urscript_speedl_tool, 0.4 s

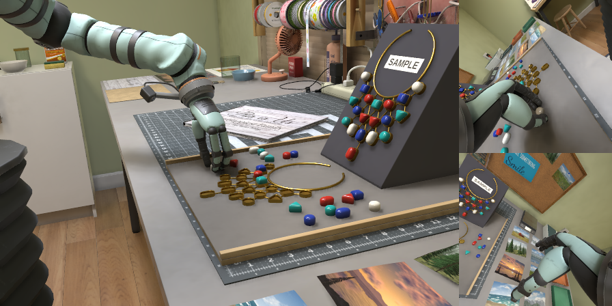R 23 -39 451, 0 100 0, 100 0 -10, 81, tips 13 -10 103, 18 89 104, 3 90 105. L -49 263 776, 0 100 0, -56 0 83, 18, tips 13 -24 104, 18 -55 105, 4 -54 105. Camera 286, -2 30 95, 100 7 0

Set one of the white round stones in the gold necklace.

speedl(in_tool([0.000, 0.000, 0.000, 0.00, 0.00, 0.00]), a=5) # right
rq_move(0) # right
set_thumb([0.000, 0.000, 0.000]) # right
set_index([0.000, 0.000, 0.000]) # right
set_middle([0.000, 0.000, 0.000]) # right
speedl(in_tool([0.000, 0.000, 0.000, 0.00, 0.00, 0.00]), a=5) # left
rq_move(238) # left
set_thumb([0.000, -0.007, 0.000]) # left
set_index([0.000, 0.012, 0.000]) # left
set_middle([0.000, 0.012, 0.000]) # left
